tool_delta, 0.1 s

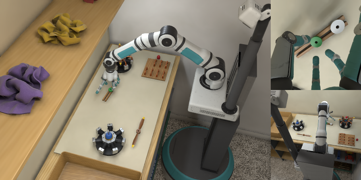R -175 1411 1328, -6 100 3, 88 7 -46, 49, tips 0 -33 146, 112 -36 130, 19 27 147, -19 27 147, -113 -37 129. Base. Camera 1487, 0 74 67, 100 0 0

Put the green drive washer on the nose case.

R499501506500500500501t500500500i501500499m500500500r500500500l500500500 B500500500
